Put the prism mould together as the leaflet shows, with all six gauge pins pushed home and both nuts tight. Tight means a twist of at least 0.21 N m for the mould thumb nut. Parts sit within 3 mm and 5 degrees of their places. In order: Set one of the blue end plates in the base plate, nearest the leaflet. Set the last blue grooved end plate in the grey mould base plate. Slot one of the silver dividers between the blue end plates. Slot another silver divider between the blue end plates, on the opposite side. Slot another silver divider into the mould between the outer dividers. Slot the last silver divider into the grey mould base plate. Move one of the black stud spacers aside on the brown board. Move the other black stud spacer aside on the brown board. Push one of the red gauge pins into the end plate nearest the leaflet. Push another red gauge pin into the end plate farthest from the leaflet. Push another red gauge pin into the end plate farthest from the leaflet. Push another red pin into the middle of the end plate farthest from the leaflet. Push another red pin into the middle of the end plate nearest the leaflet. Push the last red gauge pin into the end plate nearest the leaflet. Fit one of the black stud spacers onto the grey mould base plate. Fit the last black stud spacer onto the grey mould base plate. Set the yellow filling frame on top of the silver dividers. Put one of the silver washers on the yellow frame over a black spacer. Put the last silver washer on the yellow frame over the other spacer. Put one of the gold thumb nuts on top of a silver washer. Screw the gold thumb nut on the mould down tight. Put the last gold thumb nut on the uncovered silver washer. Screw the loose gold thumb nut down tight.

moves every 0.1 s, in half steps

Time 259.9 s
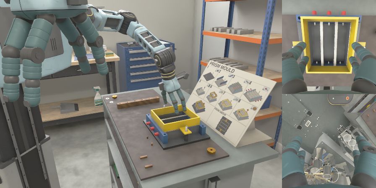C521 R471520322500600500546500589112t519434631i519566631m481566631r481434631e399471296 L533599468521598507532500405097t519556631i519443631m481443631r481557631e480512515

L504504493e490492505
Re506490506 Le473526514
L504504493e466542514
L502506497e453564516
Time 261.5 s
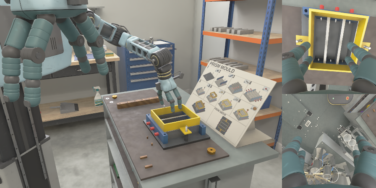C521 R471520322500600500546500589112t519434631i519566631m481566631r481434631e399471296 L528600473520598506544496410075t519545631i519454631m481454631r481545630e468527518

L408514596490428505500t500487485i500512487m500511487r500486485
L396516612490418505500t500485483i500516482m500516482r500485483e300570504
L390516618491412506500t500489488i500513486m500514485r500488487e289582473
L386518617491410506500t500491492i500510489m500511489r500491491e297576448
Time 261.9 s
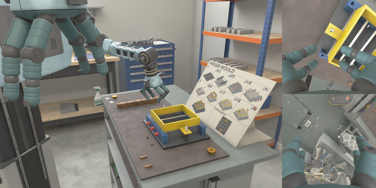C521 R471520322500600500546500589112t519434631i519566631m481566631r481434631e399471296 L512602490515599505578492437040t519528612i519471614m481471614r481528613e442536520

L384520616492410509500t500497497i500507494m500508494r500493495e317566427
L383522614492410509500t500498498i500502498m500502498r500498498e340546420
L384522612495412509500t500498499i500503498m500502498r500498499e365542410
L382522611495412509500m500502499r500498499e390528416
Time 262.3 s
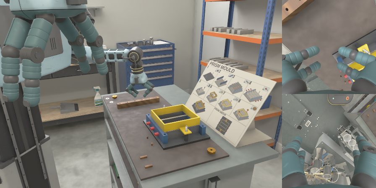C521 R471520322500600500546500589112t519434631i519566631m481566631r481434631e399471296 L494604509508599505598493481032t519524609i519476610m481475610r481524610e416545509

L382522611496412510500t500494497i500509495m500509495r500491495
L382520608496410510500t500499500i500501500m500501500r500499500e430508438
L384520609498410508500m500499500e453520436
L384520609499410509500e468522445
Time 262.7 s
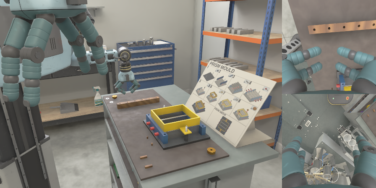C521 R471520322500600500546500589112t519434631i519566631m481566631r481434631e399471296 L475607527502600505595497529028t519522609i519478609m481478609r481522609e404548498

L385522607499410509500e480518460
L383524606501412510500t500501500r500501500e491508480
L386532606504412509500e500506493
L390544602505416508500e512508503
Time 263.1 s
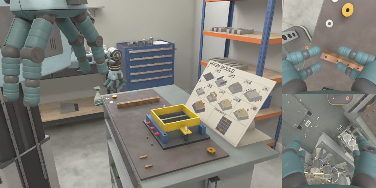C521 R471520322500600500546500589112t519434631i519566631m481566631r481434631e399471296 L459610543496600505575500566029t519523609i519477609m481477609r481523609e401550492

L405570585505428508500e524514507
L425590564503442507500
L452592536502462504500
L474580515e530512516
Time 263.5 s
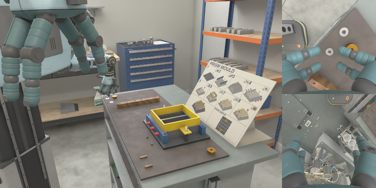C521 R471520322500600500546500589112t519434631i519566631m481566631r481434631e400471296 L445623557491600504546501589030t519523609i519477609m481477609r481523609e404552493

L491554499
L498530492502498501500
L500512493
hold
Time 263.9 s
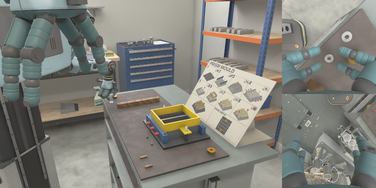C521 R471520322500600500546500589112t519434631i519566631m481566631r481434631e399471296 L444628557491599504544500590030t519523609i519477609m481477609r481523609e405553493

hold
L501502494
L503510495
L503524495502500501500
L505532496
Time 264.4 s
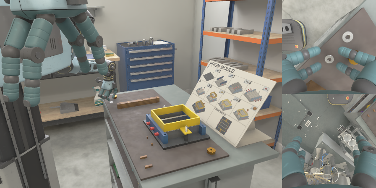C521 R471520322500600500546500589112t519434631i519566631m481566631r481434631e399471296 L445629557491599504544500590030t519523609i519477609m481477609r481523609e406553493

L503532495
L503524495
hold
hold
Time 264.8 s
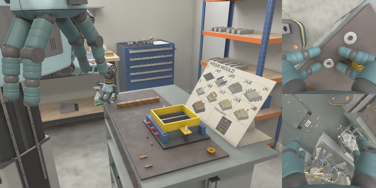C521 R471520322500600500546500589112t519434631i519566631m481566631r481434631e399471296 L445633557491599505544500590030t519523609i519477609m481477608r481523609e407554493

Lm500500501
hold
hold
Lt500495500i500505500m500504501r500496501
hold
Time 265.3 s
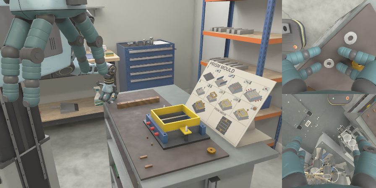C521 R471520322500600500546500589112t519434631i519566631m481566631r481434631e400471296 L445633557491599505544500590028t519522609i519478609m481478608r481522608e407554493

L501502494t500495500i500505500m500504501r500496501
Lt500495500i500505500m500504501r500495501
L500502496t500495500i500505500m500505500r500495500
Lt500495500i500505500m500505500r500495500
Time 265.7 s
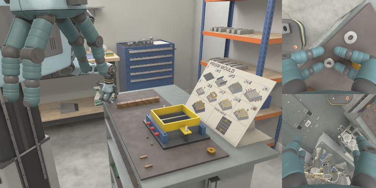C521 R471520322500600500546500589112t519434631i519566631m481566631r481434631e400471296 L445633557491599505544500590015t519515609i519484609m481482609r481517609e407554493

L500502496t500495500i500505500m500505500r500495500
Lt500495500i500505500m500505501r500495501
Lt500495500i500505500m500504501r500496501
Lt500495500i500505500m500499500r500501500
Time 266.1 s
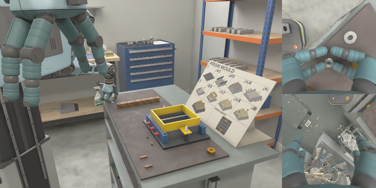C521 R471520322500600500546500589112t519434631i519566631m481566631r481434631e399471296 L445633557491599505544500590003t519509609i519490609m481486610r481514610e407554493

Lt500495500i500505500
L500502496t500500499i500501499m500502498r500497498
Lt500499498i500502497m500505498r500495498
Lt500500499i500501498m500504499r500496499
Lt500499499i500502498m500505498r500495498
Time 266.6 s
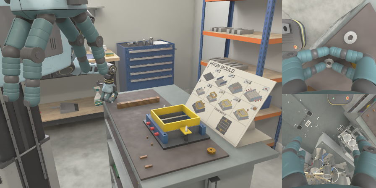C521 R471520322500600500546500589112t519434631i519566631m481566631r481434631e399471296 L445633557491599505544500590000t519507608i519493608m481486609r481514609e407554493

Lt500500499i500500499m500504498r500496498
hold
Lr500496498
L500500496t500499500i500502499m500505498r500495498
L500494496m500505497r500495497
L500486496
L500476496t499500500i500501500m500503498r500496498
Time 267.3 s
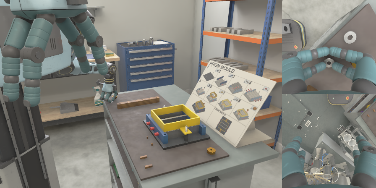C521 R471520322500600500546500589112t519434631i519566631m481566631r481434631e399471296 L445632557490599505544500590000t519507608i519493608m481486609r481514609e407554493

L503464495t500500499
L507442493500502500500t500500499
L516418486500506500500t501500500
L539398467500514500500t500499500i500502499m500505497r500495497
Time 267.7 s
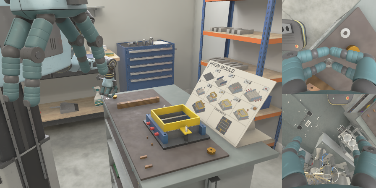C521 R471520322500600500546500589112t519434631i519566631m481566631r481434631e399471296 L446624556491599505545500589000t519507608i519493608m481486609r481514610e404552493

L566390447498524499500e493482515
L598410421498536499500e510494518
L621440406498546499500i500500499m500504498r500496498e529506522
L638470394497550501500e545514530
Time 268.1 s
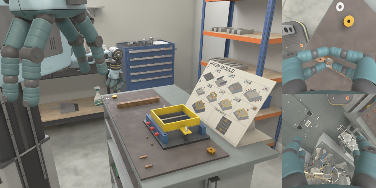C521 R471520322500600500546500589112t519434631i519566631m481566631r481434631e400471296 L461608545492599507562499578000t518507608i519493608m481486610r481514610e402550494

L644488389497552501500e561518535
L647496386497554501500i500501500e573520538
L647500386498554499500i500501500e584522535
L647500386498554499500e595512544
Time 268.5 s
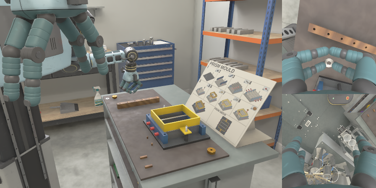C521 R471520322500600500546500589112t519434631i519566631m481566631r481434631e399471296 L484608528494599508582500558000t518507608i519493608m481486610r481514610e413553499

L647502386498554499500e603498554
L647502386500554500500e616486560
L646504385500554500500e627476557
L640506391500550500500
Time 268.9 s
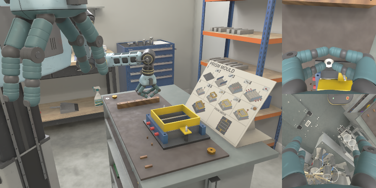C521 R471520322500600500546500589112t519434631i519566631m481566631r481434631e399471296 L504608513496599510594500535000t518507608i519493608m481486610r481514610e431553508

L627510400500546500500
L599518423499536497500
L570524447499526497500
L538522469
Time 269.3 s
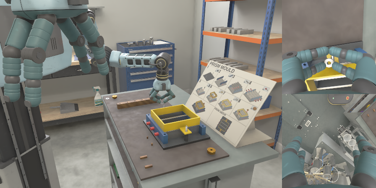C521 R472520322500600500546500589112t519434631i519566631m481566631r481434631e399471296 L522611499498599511599501513000t518507608i519493608m481486610r481514610e449551509

L519514484
hold
hold
hold
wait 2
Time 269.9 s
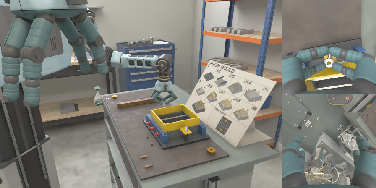C521 R471520322500600500546500589112t519434631i519566631m481566631r481434631e399471296 L524612498499599511599500511000t518507608i519493608m481486610r481514610e452551509

L502504497
L504508498
L506512499502500501500
L506514499
L504516498
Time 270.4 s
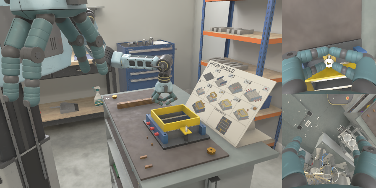C521 R471520322500600500546500589112t519434631i519566631m481566631r481434631e399471296 L524613498499599511599500511000t518507608i519493608m481486610r481514610e452552509

L502518497
L502518497
L502518497
L502518497
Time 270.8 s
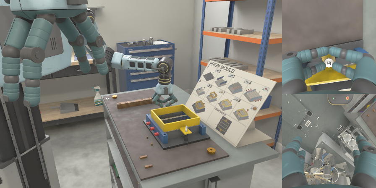C521 R471520322500600500546500589112t519434631i519566631m481566631r481434631e399471296 L524615499499599511599500511000t518507608i519493608m481486610r481514610e453552508

L500518496
L500518496
L500516496
L500514496
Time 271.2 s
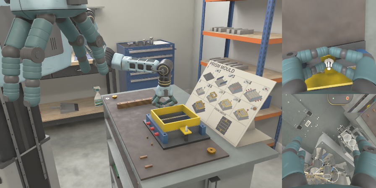C521 R471520322500600500546500589112t519434631i519566631m481566631r481434631e399471296 L524618499499599511599500511000t518507608i519493608m481486610r481514610e453553508

hold
hold
R500504496 L502502497
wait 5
L502500497t500501500i500500499m500503498r500497498
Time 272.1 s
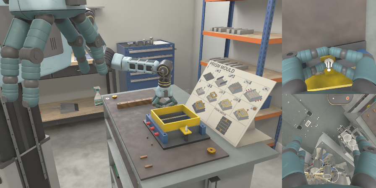C521 R471520322500600500546500589112t519434631i519566631m481566631r481434631e399471296 L524619499499599511599500511000t518507608i519493608m481486610r481514610e453553507

L502496497t500506501i500495501m500499499r500501499
L502490497t500511501i500488501m500493499r500507499
L500480496t500514501i500485501m500491500r500509500
L499462497t500511500m500492500r500508500
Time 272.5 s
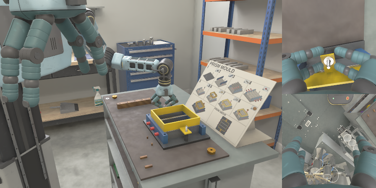C521 R471520322500600500546500589112t519434631i519566631m481566631r481434631e399471296 L525617499499599511599500511018t518517609i519483609m481481609r481519609e453552508

L491448504500498500500
L467452527500492500500
L435468552500484500500
R502502497 L404486580500478500500e387488515
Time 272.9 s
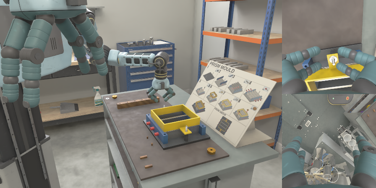C521 R471520322500600500546500589112t519434631i519566631m481566631r481434631e399471296 L519609503499599511599499516030t518523609i519477609m481477609r481523609e448550511

L383496599499472502500e369486506
L371500611499468502500e363484498
L366500615502466501500e368476489
L365502617502466501500e377474483
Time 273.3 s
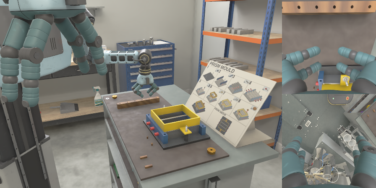C521 R471520322500600500546500589112t519434631i519566631m481566631r481434631e399471296 L499609520498600509595499532030t518523609i519477609m481477609r481523609e427548511

L365500617503468502500e391484468
L363502615502468501500e406492458
L364500614502466501500e424504451
L363502613501466503500e441506454
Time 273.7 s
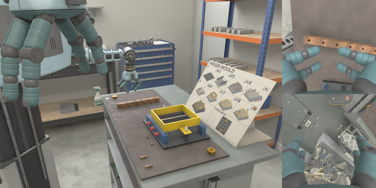C521 R471520322500600500546500589112t519434631i519566631m481566631r481434631e399471296 L480609537497600508589499546030t518523609i519477609m481477609r481523609e411546505

L363504613501466503500e454500467
L363504613502468504500e474504474
L363506613503468502500e485502486
L365518609503468502500e498500499
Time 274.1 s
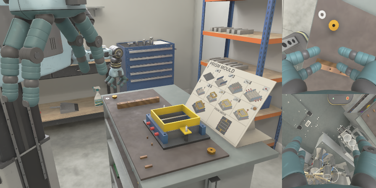C521 R471520322500600500546500589112t519434631i519566631m481566631r481434631e399471296 L456609558494600507578500563030t518523609i519477609m481477609r481523609e404547499

L371538604502468501500e510496513
L392566584502474501500e527502521
L417590562502480501500
L449592537503488502500
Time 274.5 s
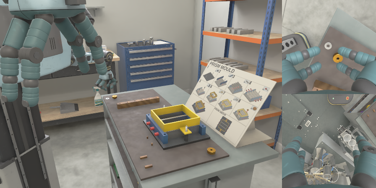C521 R471520322500600500546500589112t519434631i519566631m481566631r481434631e399471296 L440619571493600505568500573030t518523609i519477609m481477609r481523609e406547500

L472580515
L489552503
hold
hold
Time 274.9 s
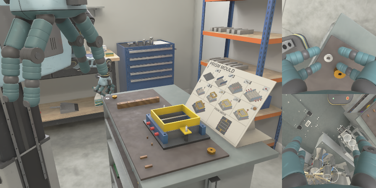C521 R471520322500600500546500589112t519434631i519566631m481566631r481434631e399471296 L437628573493600506567500574030t518523609i519477609m481477609r481523609e409549501

hold
L501500494
hold
L505506496500498500500
L507516500
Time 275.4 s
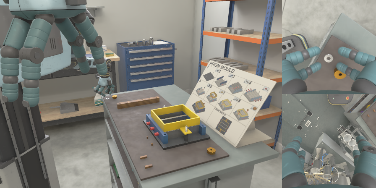C521 R471520322500600500546500589112t519434631i519566631m481566631r481434631e399471296 L437628573493599507567500575030t518523609i519477609m481477609r481523609e409549501

L507526500502498501500
L506530499
L506526499
L511516502
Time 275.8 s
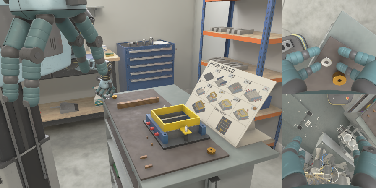C521 R471520322500600500546500589112t519434631i519566631m481566631r481434631e399471296 L438632574492599507566500575030t518523609i519477609m481477609r481523609e412550502

L515506507500500500500
L520502513
L519502514
hold
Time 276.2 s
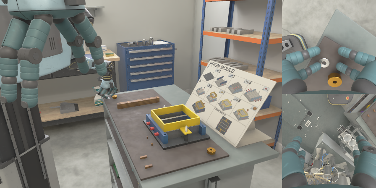C521 R471520322500600500546500589112t519434631i519566631m481566631r481434631e399471296 L440633576492599507566500575030t518523609i519477609m481476608r481523608e416550505

Lm500501501r500501501
hold
hold
hold
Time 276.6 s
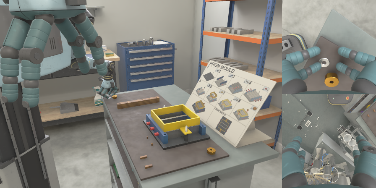C521 R471520322500600500546500589112t519434631i519566631m481566631r481434631e399471296 L441633577492599507566500575030t518523609i519477609m481477609r481522609e417550505

Lt500495500i500505500m500505501r500496501
hold
L501500494t500495500i500505500m500505500r500495500
Lt500495500i500505500m500505500r500495500
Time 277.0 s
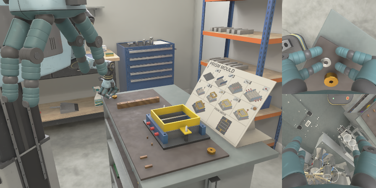C521 R471520322500600500546500589112t519434631i519566631m481566631r481434631e399471296 L442633577492599507566500575021t518519609i519481609m481481609r481519609e417550505

Lt500495500i500505500m500505500r500495500
Lt500495500i500505500m500505500r500495500
Lt500495500i500505500m500505500r500495500
Lt500495500i500505500m500505500r500495500
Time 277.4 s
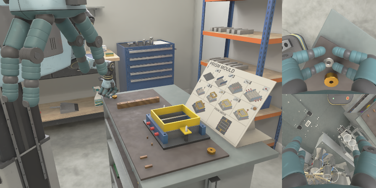C521 R471520322500600500546500589112t519434631i519566631m481566631r481434631e399471296 L441633577492599507566500575009t518512609i519487609m481486609r481514609e417550505

Lt500495500i500505500m500500501r500500501
Lt500495500i500505500
Lt500495500i500505500
Lt500499500i500501500m500501500r500499500
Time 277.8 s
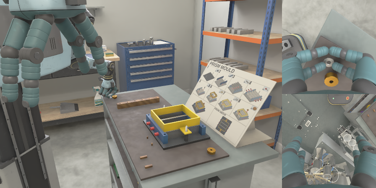C521 R471520322500600500546500589112t519434631i519566631m481566631r481434631e399471296 L441633577492599507566500575000t518506609i519493610m481486609r481514609e417550505

Lt500500499i500502498m500504498r500496498
Li500501498m500503498r500497498
Li500502498m500504498r500496498
Li500501499m500503498r500497498
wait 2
L500494496
L500486496
L500476496
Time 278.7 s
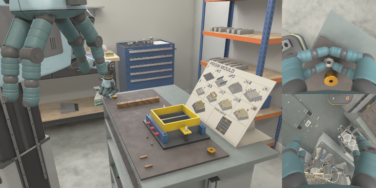C521 R471520322500600500546500589112t519434631i519566631m481566631r481434631e399471296 L442632577492599507566500575000t518507609i519493608m481486609r481514609e416550505

L500466493
L501444491
L506420487500504500500
L514394469497514501500e464474501
